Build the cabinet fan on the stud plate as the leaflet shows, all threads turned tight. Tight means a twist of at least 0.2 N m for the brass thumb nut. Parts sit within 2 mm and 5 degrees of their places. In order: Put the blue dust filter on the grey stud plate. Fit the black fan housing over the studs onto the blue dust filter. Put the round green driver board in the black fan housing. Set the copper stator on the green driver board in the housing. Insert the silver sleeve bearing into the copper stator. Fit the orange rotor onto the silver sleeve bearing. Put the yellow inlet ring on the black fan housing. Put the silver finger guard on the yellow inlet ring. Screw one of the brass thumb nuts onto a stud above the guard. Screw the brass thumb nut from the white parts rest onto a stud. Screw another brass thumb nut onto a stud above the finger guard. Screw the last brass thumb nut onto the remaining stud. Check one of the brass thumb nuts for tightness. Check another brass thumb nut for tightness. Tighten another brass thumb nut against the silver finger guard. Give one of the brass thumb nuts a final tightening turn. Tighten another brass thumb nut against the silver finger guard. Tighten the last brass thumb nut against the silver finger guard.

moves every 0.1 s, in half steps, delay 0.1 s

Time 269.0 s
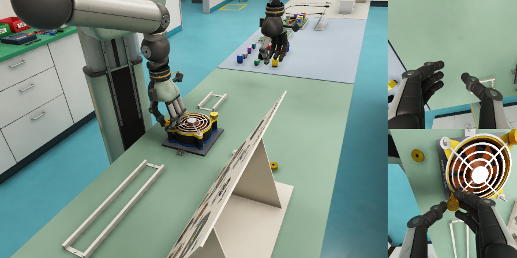C533 R472621453503600498588497453020t500482645i523511645m500519647r477511645e429521401 L561601520500600500427500432034t500527645i523475647m500475646r477475646e561515591

R499500498500480500500i500501500r500501500
R499500498501466497500t500499500i500502500m500501500r500502500
R497500499501434497500t500499500m500501500
R497498497500402500500t500498500i500504500m500503500r500504500
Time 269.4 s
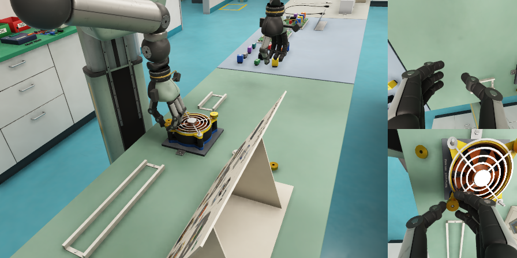C533 R472621453503600499594496466023t500480645i523512645m500521647r477512645e428521401 L561601520500600500427500432034t500527645i523475647m500475646r477475646e561515591

R499498496500386500500t500495500i500508501m500505500r500508501e498484501
R499500498502384499500i500509501m500504499r500509501
R498500501502386499500i500507501m500501499r500507501e501480502
R500498500500384500500t500499500r500505501
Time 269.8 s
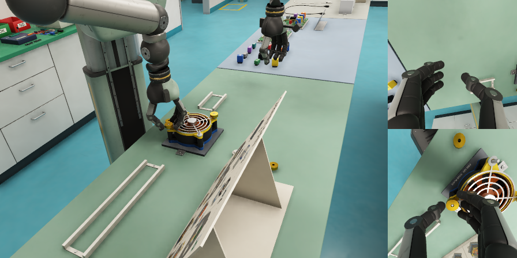C533 R472621452503600501590496543031t500476645i523519645m500525647r477518646e427519400 L561601520500600500427500432034t500527645i523475647m500475646r477475646e561516591

R498498501500384500500i500502501m500499500
R498498501502386499500i500502501e509478507
R501500502502382499500
R501498502501382497500
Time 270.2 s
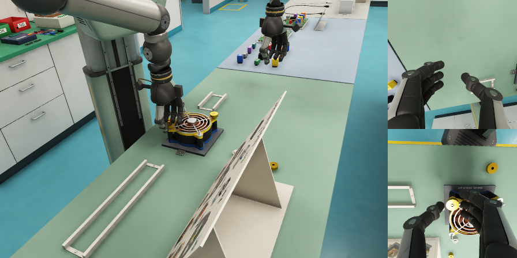C533 R472621452501600504527496596032t500475645i523523646m500524646r477523646e429514402 L561601520500600500427500432034t500527645i523475647m500475646r477475646e561516591

R497498503502386499500
R497498503500384500500e521476515
R497500503499384498500
R497500503500384500500e525474520
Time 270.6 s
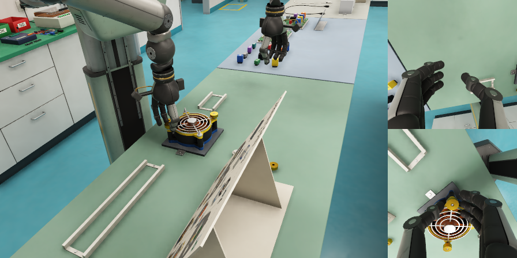C533 R473621453498600503444496582032t500475645i523523647m500524646r477523646e433509404 L561601520500600500427500432034t500527645i523475647m500475646r477475646e561516591

R498498505502384499500
R500498511502382499500
R496498512502382499500e522474521
R494498507502382499500e521472524
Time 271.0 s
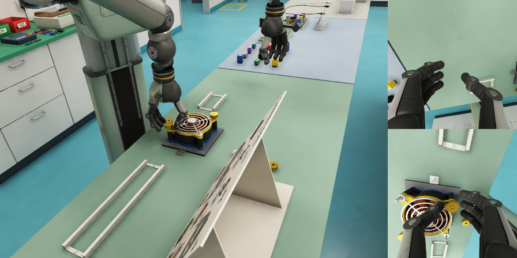C533 R472621452496600501401496511031t500475645i523523647m500524646r477523646e437504408 L561600519500600500427500432034t500527645i523475647m500475646r477475646e561516591

R493498503502384499500t500499500
R491500499502386499500
R490500497500384500500
R494500496500384500500
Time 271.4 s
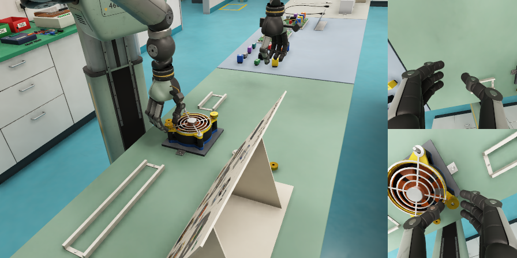C533 R471621454497600498428496431031t500475645i523523647m500524646r477523646e440499412 L561601520500600500427500432034t500527645i523475647m500475646r477475646e561516591

R494500496502384499500e495498498
R494498496502386499500
R496498495502386499500
R498498494500392500500
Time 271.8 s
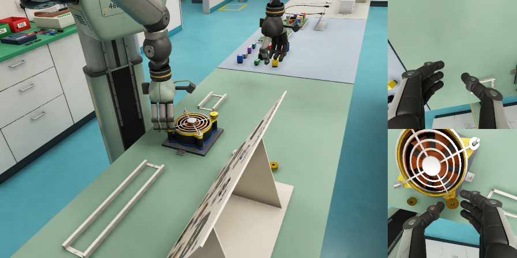C533 R470621453500600496505497400031t500475645i523523647m500524646r477523646e440496413 L561601520500600500427500432034t500527645i523475647m500475646r477475646e561516591

R497500497500432500500
R497498499500476500500
hold
hold
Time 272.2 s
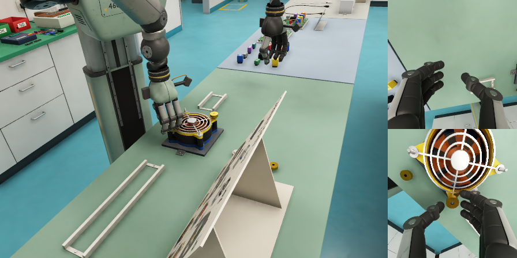C533 R470621452501600496554496416031t500475645i523523647m500524646r477523646e440494414 L561601520500600500427500432034t500527645i523475647m500475646r477475646e561516591

Rt500502500i500498500m500499500r500499500
Rt500506500i500494500m500495500r500495500
Rt500509500i500491500m500492500r500492500
Rt500511500i500489500m500489500r500489500
Rt500505500i500494500m500495500r500495500
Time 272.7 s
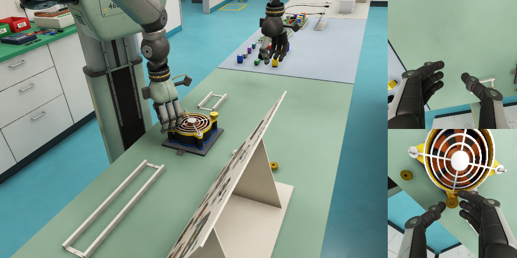C533 R471621452501600497554496416023t500479645i523519647m500520647r477519647e440494414 L561601520500600500427500432034t500527645i523475647m500475646r477475646e561516591

Rt500500499i500495500m500501500r500495500
Rt500506497i500498499m500496498r500499499
Rt500514494i500495497m500491497r500495498
Rt500520492i500492496m500488496r500493497
Rt500516494i500495498m500490497r500496498
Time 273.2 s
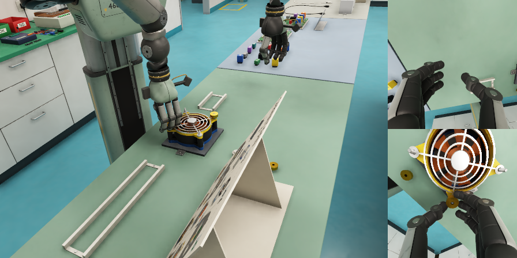C533 R470621452501600497554497416017t500483645i523511646m500518647r477512646e440494414 L561601520500600500427500432034t500527645i523475647m500475646r477475646e561516591

Rt500516493i500495498m500489496r500497498
R499498498499506498500t500518492i500494498m500487496r500498499
R499498498499514498500t500519491i500493497m500486495r500497499
R500498500500528500500
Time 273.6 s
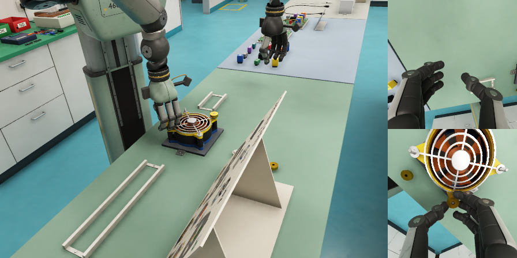C533 R470621452501600497553496415016t500484644i523510645m500518647r477507643e440494413 L561601520500600500427500432034t500527645i523475647m500475646r477475646e561516591

R500498500500546500500m500485495
R501498502499576498500
R501498504499604498500e499518492
R501498504498618501500
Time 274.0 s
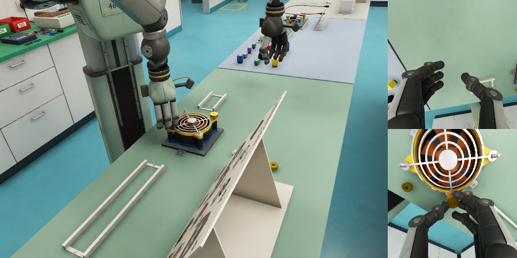C533 R470621453500600496521496402016t500485644i523510645m500518647r477505643e440496412 L561601520500600500427500432034t500527645i523475647m500475646r477475646e561516591

R501498504498620501500
R503500501498618501500
R503500501500622500500e494522490
R502498499497620499500
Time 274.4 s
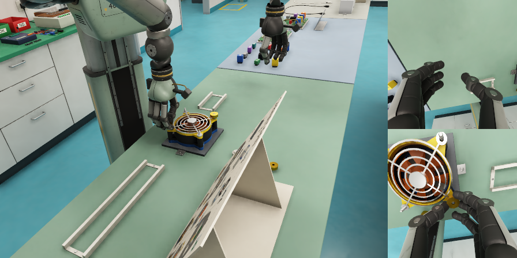C533 R471621454497600497439496421016t500485644i523510645m500518647r477504643e439502410 L561601520500600500427500432034t500527645i523475647m500475646r477475646e561516591

R501498497498620501500
R501498497498620501500
R500500496498622501500
R500498496498622501500e482524483
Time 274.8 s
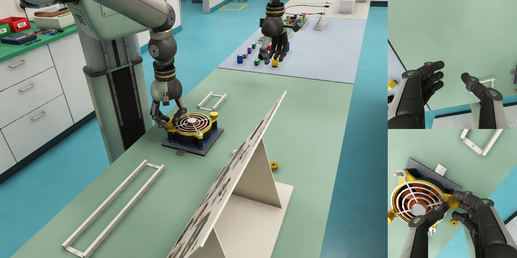C533 R472621454496600500400496497016t500485644i523510645m500518647r477504643e437507407 L561601520500600500427500432034t500527645i523475647m500475646r477475646e561516591

R499498496498622501500i500495498m500484493
R498498494498620501500
R496498495500622500500e476526484
R494498496500620500500
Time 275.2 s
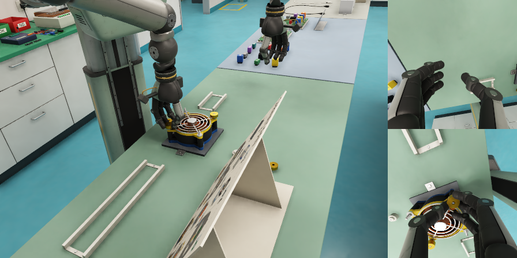C533 R474621453498600503434496575016t500485644i523509645m500519647r477504643e433512404 L561601520500600500427500432034t500527645i523475647m500475646r477475646e561516591

R495498498500624500500i500497499m500481493e480524489
R496498500498624501500i500501501m500479493
R496498501500620500500
R494498502500620500500i500505502m500478492e489516494
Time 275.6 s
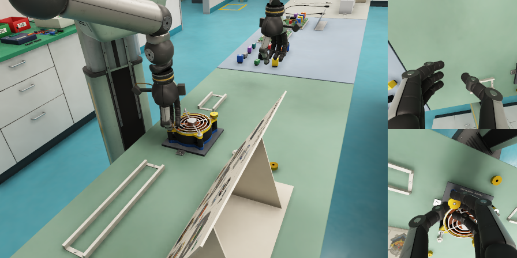C533 R473622451501600503517497599017t500486644i523504643m500521647r477504643e428517401 L561601519500600500427500432034t500527645i523475647m500475646r477475646e561516591

R498498501500612500500t500516493i500508504m500477491r500499500
R501498502500572500500
Rt500514494i500514506m500477491
hold
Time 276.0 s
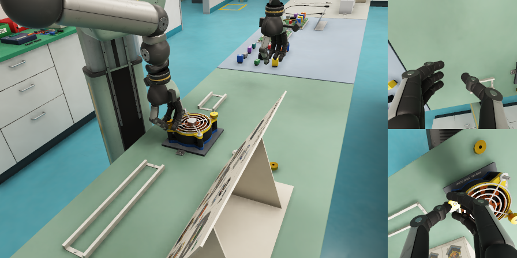C533 R472622451502600502578497562012t500490643i523498641m500519647r477504643e425520400 L560600520500600500427500432034t500527645i523475647m500475646r477475646e561516591

Rt500513495i500516507m500483494r500501501
R506498504499506498500t500512495i500518507m500484494
R504498505499518498500t500511495i500518508r500502501
R504498505499530498500i500519508
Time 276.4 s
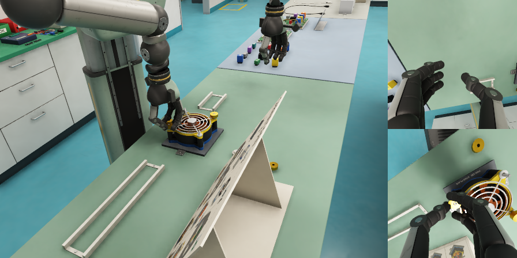C533 R471621451502600502580497560014t500488644i523498641m500521648r477504643e425520400 L561600520500600500427500432034t500527645i523475647m500475646r477475646e561516591

R504500505499536498500t500510496r500502501
R506500504499536498500t500510496i500518507
R505500502500524500500i500512504m500479492
Ri500500499
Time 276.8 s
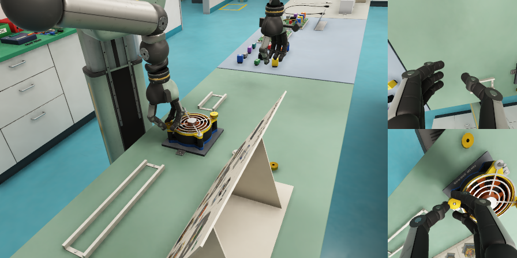C533 R471621451503600501591497541018t500486645i523510647m500521648r477506644e425521400 L561600520500600500427500432034t500527645i523475647m500475646r477475646e561516591

Ri500490496m500482494
R501500504501500497500t500515493m500481493r500499499
Rt500517493
hold
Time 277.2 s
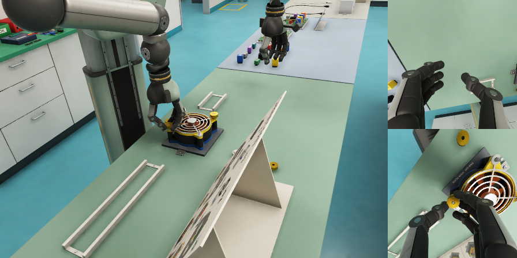C533 R472621451503600501593497537017t500484645i523511647m500519647r477506644e426522400 L561601520500600500427500432034t500527645i523475647m500475646r477475646e561516591

Rt500513495i500495498m500486495
Rt500505498i500498499m500495498
Rt500499500i500501500m500501500r500501500
hold
Rt500499500i500501500m500501500r500502501
Ri500502500m500501500r500502501
Rt500498500i500504500m500503500r500504501
Rt500494499i500509500m500506500r500511501
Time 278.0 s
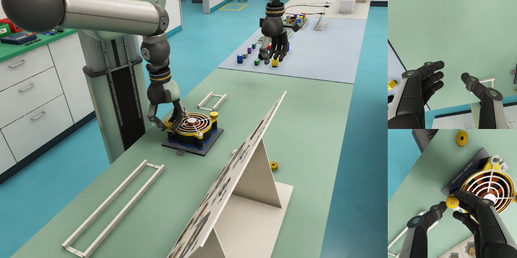C533 R472621451503600501593496538022t500481645i523513647m500521647r477507644e425522399 L561601520500600500427500432034t500527645i523475647m500475646r477475646e561516591

Rt500490499i500512500m500508500r500515502
Rm500506500r500514502
Rt500496500m500502500
Rm500499500r500505501
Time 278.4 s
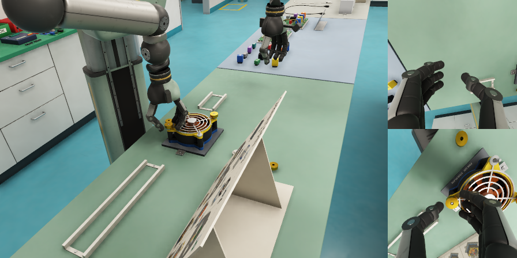C533 R472621451504600501593496538038t500473645i523524647m500528647r477521646e425522399 L561601520500600500427500432034t500527645i523475647m500475646r477475646e561516591

Rt500501500m500498499
Rm500497499
Rm500498500
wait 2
R493478499 L496500484500490500500t500501500i500499500m500499500r500499500
R485458491e486460497 L493502466500478500500
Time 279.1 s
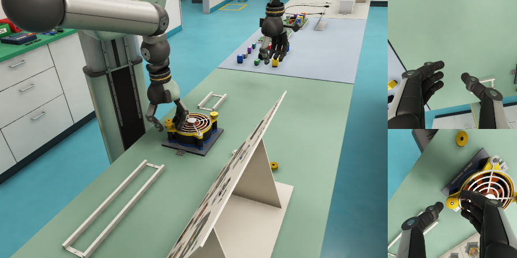C533 R472621451503600501593496537035t500473645i523525647m500525647r477524647e425522399 L561601519500600500428500431034t500527645i523475647m500475646r477475646e561516591

R464456469e459436489 L488506438501462502500
R439462449e426444482 L486510417501450502500i500499500
R425470438501500502500 L484510401500442500500e525464391
R419478433 L481512395500436500500e520470389
